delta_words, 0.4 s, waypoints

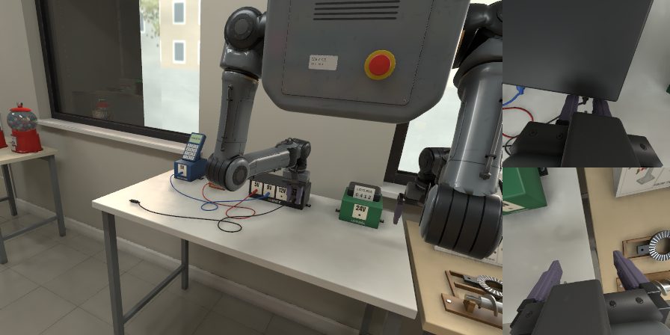R 516 369 730, 8 98 19, 91 0 -41, 94. L 199 434 998, 4 100 8, 91 0 -41, 28. Base. Camera 1284, 2 30 95, 100 -7 0

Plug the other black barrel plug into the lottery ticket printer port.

R right 0 L left 14 up 15 near 6 tipaway 0 B500500500
